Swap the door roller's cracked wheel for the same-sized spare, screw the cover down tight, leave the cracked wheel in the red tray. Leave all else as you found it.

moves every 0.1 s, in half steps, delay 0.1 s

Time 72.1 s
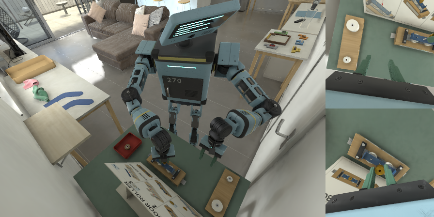C546 R486700342500600500600500509025e447637407 L540689335475593472424500565050e621652382

hold
hold
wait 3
R502506502
R504510503
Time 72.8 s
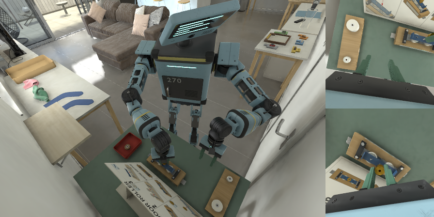C546 R485701342500600500600500509025e447638407 L539689335476593472424500565050e621652382

R502510500
R500508500
R500508500
R500510500
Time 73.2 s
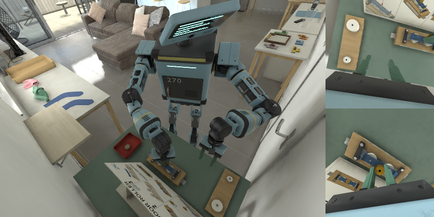C546 R486703342500600500600500509025e447639408 L539689335476593472424500565050e621652382

R500510500
R502510500
R502506500
hold
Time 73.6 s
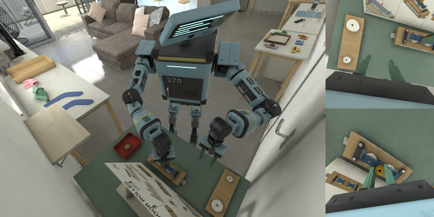C546 R486705342500600500600500509025e447640408 L539689335476593472424500565050e621652382

hold
R502502500500542498500
R502502500500586498500
R502502500498604500500
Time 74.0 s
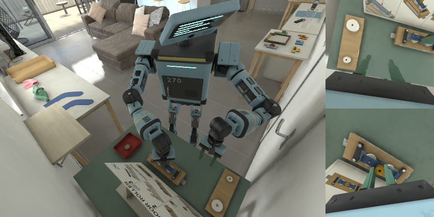C546 R486705342500600500600500497025e448640408 L539689335476593472424500565050e621652382

R502502500498604500500
R502502500498604498500
R502502500498604498500
R502502500498606498500
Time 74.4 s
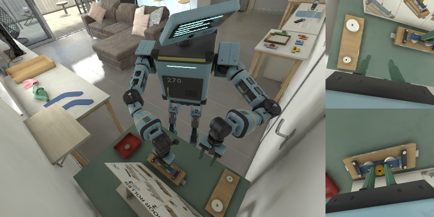C546 R486705342500600500569501428025e448641408 L539689335476593472424500565050e621652382

R502502500498606500500
R502502500496604499500
R502502500496604499500
R502502500496604497500
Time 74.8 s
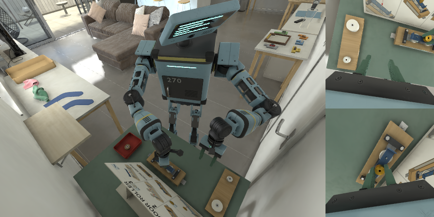C546 R486705342500600501498501400025e449642408 L539689335476593472424500565050e621652382

R502502500496606497500
R502502500498604500500e501514504
R502502500498604500500
R502502500498604500500
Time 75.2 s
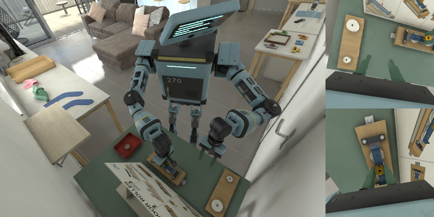C546 R485705342500600501428500430025e449644408 L539689335476593472424500565050e621652382

R502502500498604500500
R502500500496606499500
R502500500496604499500
R502500500498604500500
